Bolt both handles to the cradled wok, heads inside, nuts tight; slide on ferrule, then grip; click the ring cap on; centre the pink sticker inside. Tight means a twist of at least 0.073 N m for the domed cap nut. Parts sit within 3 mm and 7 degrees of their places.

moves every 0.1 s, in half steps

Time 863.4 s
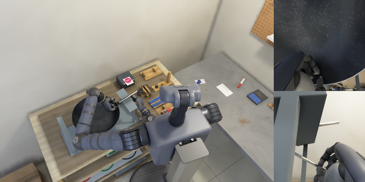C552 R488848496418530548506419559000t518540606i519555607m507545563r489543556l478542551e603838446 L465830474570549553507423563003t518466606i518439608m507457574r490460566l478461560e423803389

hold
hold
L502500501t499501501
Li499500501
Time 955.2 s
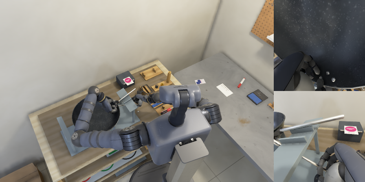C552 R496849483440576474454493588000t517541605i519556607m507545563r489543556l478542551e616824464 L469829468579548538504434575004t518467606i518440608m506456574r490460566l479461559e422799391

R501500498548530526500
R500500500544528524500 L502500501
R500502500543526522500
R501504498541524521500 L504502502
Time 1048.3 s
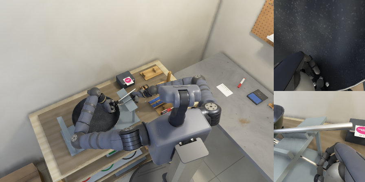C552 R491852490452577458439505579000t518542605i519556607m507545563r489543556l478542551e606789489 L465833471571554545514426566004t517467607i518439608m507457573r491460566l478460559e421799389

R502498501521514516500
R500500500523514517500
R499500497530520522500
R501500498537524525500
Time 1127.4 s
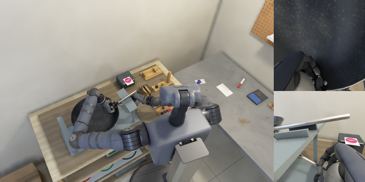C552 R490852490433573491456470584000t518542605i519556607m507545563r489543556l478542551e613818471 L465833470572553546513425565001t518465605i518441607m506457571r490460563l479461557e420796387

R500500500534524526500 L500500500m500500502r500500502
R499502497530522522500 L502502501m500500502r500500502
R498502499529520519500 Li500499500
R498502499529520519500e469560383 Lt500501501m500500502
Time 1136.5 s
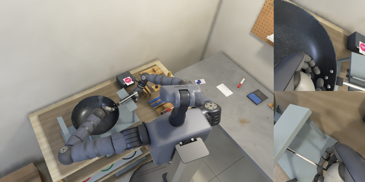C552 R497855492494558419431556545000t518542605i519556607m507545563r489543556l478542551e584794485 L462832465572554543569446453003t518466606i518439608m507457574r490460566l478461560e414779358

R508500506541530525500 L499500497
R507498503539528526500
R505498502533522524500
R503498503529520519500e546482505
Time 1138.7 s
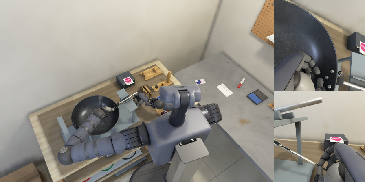C552 R498857498430572501466466588000t518542605i519556607m507545563r489543556l478542551e618829457 L462832465572554543569446453003t518466606i518439608m507457574r490460566l478461560e414779358

R498496479496500498500 L507502508461468474500
R499496473495498498500 L508502510449458468500
R501496474495498498500 L509502509439454464500e505544566
R501496474494498499500 L510502507436454462500e507536573
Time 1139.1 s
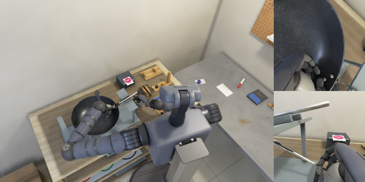C552 R497856493431573499465469588000t518542605i519556607m507545563r489543556l478542551e619829457 L463832466572553545561421497003t518466606i518439608m507457574r490460566l478461560e415787369

R499496473494498499500 L508502506434458461500
R497496477 L507500503434462461500
R494494484496500498500 L507500503439464464500
R492494490 L505502502457474474500
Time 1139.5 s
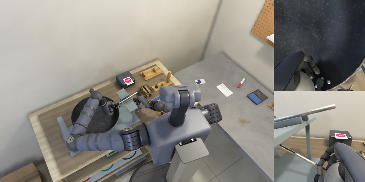C552 R497856488432573495464472589000t518542605i519556607m507545563r489543556l478542551e618830456 L465833467574553541530419551003t518466606i518439608m507457574r490460566l478461560e418794383

R491492491 L505502502474484484500
R493494492 L505502502483490490500
R492494494 L504502500485492493500
R491494496 L502502501493496497500
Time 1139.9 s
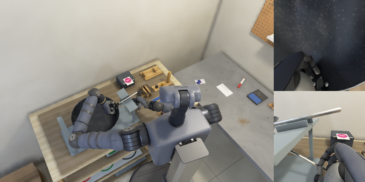C552 R495854486432573495464473589000t518542605i519556607m507545563r489543556l478542551e617830456 L466833467575553540517427566003t518466606i518439608m507457574r490460566l478461560e419796388

R493494497
hold
hold
hold
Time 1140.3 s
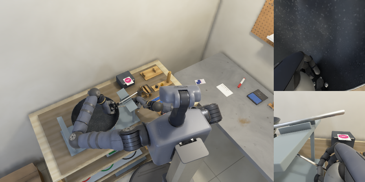C552 R494854486432573495464473589000t518542605i519556607m507545563r489543556l478542551e616830456 L466833468575553540516427566003t518466606i518440608m507457574r490460566l478461560e419796388

hold
hold
hold
R502500501
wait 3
Li500499500
hold
hold
L502500501497500501500t500500501
hold
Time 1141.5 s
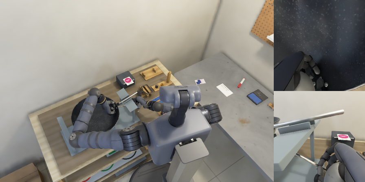C552 R494854486432573495464473589000t518542605i519556607m507545563r489543556l478542551e616830456 L466833468575554539516428567003t518466606i518439607m507456574r490460566l478461560e419796388

hold
hold
L503500499503500499500t500501500
Li500501500
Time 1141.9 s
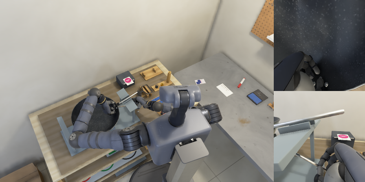C552 R494854486432573495464473589000t518542605i519556607m507545563r489543556l478542551e616830456 L466833468575553540516427566004t518466606i518439607m507456574r490460566l478461560e419796388

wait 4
L502498501
hold
hold
hold
R498498499
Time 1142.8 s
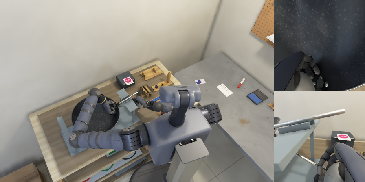C552 R494854486432573495464473589000t518542605i519556607m507545563r489543556l478542551e616830456 L466833468575553540516427566004t518467606i518440608m507456574r490460566l478461560e419796388

R496498498
R496498498e498496505
R497496497
hold
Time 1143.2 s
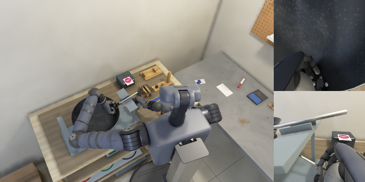C552 R493853486432573495464473589000t518542605i519556607m507545563r489543556l478542551e615830457 L466833468575553540516427566004t518467606i518440608m507456574r490460566l478461560e419796388

R496498498
R498498499
hold
hold
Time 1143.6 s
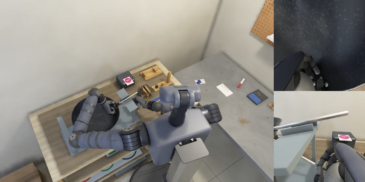C552 R493853485432573495464473589000t518542605i519556607m507545563r489543556l478542551e615830457 L466833468575553540516427566004t518467606i518440608m507456574r490460566l478461560e419796388

hold
R500500500489492495500t504522484i509470468
R501500498479486488500
R500498500483490490500 L500500500
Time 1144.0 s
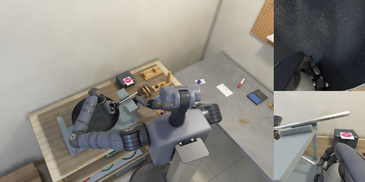C552 R493853485436575486459481589000t518542605i519556607m507545563r489543556l478542551e615826462 L466833468575553540516427566004t518467606i518440608m507456574r490460566l478461560e419796388

hold
R499496497
hold
R498496499
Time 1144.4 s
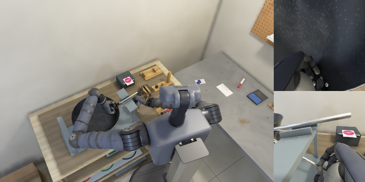C552 R493853484437576483457485589000t518542605i519556607m507545563r489543556l478542551e615824464 L466833468575553540516427566004t518467606i518440608m507456574r490460566l478461560e419796388

R498498499
hold
R499498497
hold
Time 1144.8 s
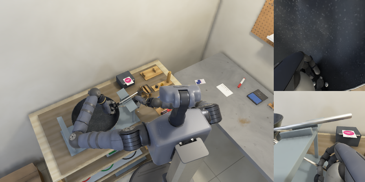C552 R493853484437576483457485589000t518542605i519556607m507545563r489543556l478542551e614824464 L466833468575553540516427566004t518467606i518440608m507456574r490460566l478461560e419796388

hold
hold
hold
R500500500
R504502502
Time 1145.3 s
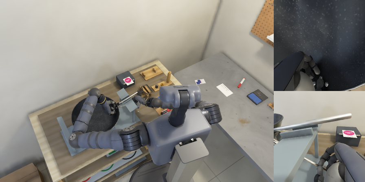C552 R493853484437576483457485589000t518542605i519556607m507545563r489543556l478542551e614824464 L466833468575553540516427566004t518467606i518440608m507456574r490460566l478461560e419796388

hold
R502500501502500501500
R500500500511506505500
R500500500517510510500
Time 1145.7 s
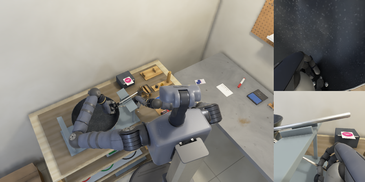C552 R493853485435575488460479589000t518542605i519556607m507545563r489543556l478542551e615826462 L466833468575553540516427566004t518467606i518440608m507456574r490460566l478461560e419796388

R501500498512508508500
hold
R500500500
R498500499
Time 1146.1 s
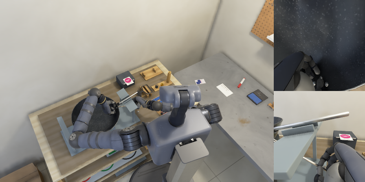C552 R493853485433574493463475589000t518542605i519556607m507545563r489543556l478542551e615829458 L466833468575553540516427566004t518467606i518440607m507456574r490460566l478461560e419796388

hold
R499498497
hold
R500498500
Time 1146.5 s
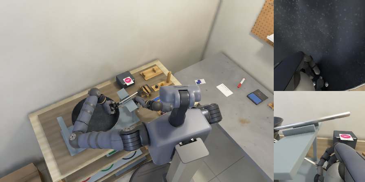C552 R493853485433574493463475589000t518542605i519556607m507545563r489543556l478542551e614829458 L466833468575553540516427566004t518467606i518440608m507456574r490460566l478461560e419796388

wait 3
Lt500496500i500504500
L502500501t500495500
Li501505500
Lt500502500i501505500
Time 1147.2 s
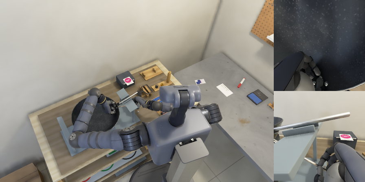C552 R493853485433574493463475589000t518542605i519556607m507545563r489543556l478542551e614829458 L466833468575553540516427566000t517464606i519443608m507456574r490460566l478461560e419796388

Li500505500
Lt500501500i500500499
Lt500497499i500501499m500500499r500500499l501500499
Lt501495498i501503498m500500497r500500497l501500497
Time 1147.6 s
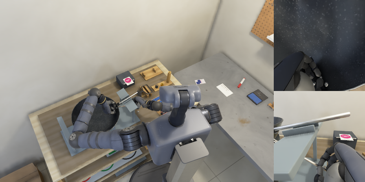C552 R493853485433574493463475589000t518542605i519556607m507545563r489543556l478542551e614829458 L466833468575553540516427566000t517465606i519446607m507456574r490460566l478461559e419796388

Lt501495498i501504498
Lm500500497r500500497l501499497
R498498499491494496500 L500502500515508507500m500500497r500500497l501499497
R497498501473484486500e495444570 L500502500541524521500i500504498m500500497
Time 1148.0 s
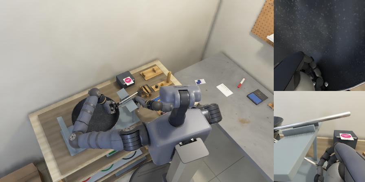C552 R493853485434574490461478589000t518542605i519556607m507545563r489543556l478542551e614828460 L466833468575552540519425563000t518465606i519446607m507456570r490460562l479460556e419795387

R499498502462476476500 L500504500560536533500m500500497r500500497l500500498
R499498502457472474500 L500504500567538537500
R499498502457472474500 L500502500568540535500m500500497r500499497l500500498
R500498504457474474500 L500502500566540534500
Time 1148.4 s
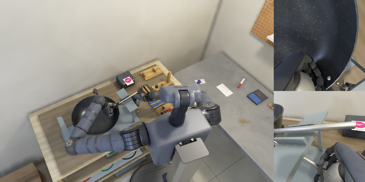C552 R493853484453577456444512582000t518542605i519556607m507545563r489543556l478542551e610810478 L466834468573551544551415513000t519464606i519446607m507456567r490460559l479460553e417792375

R500498504457474474500 L500500500551532527500
R499498502456474476500
R497498501456474476500 L502500501505502502500
R497498501456474476500
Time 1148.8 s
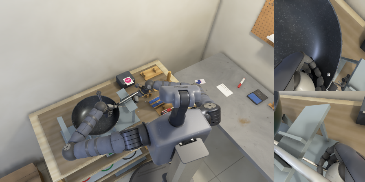C552 R494852484478564427435547560000t517542605i519556607m507545563r489543556l478542551e598802484 L466834468574550545562422486000t519464606i519446607m507456565r490459558l479460552e416789368

R498498499457474474500 Lt499496498m500499499r500498500l500499500
R498498499459474475500 L500500500500500500500
R496500498467478481500
R497500497482488492500
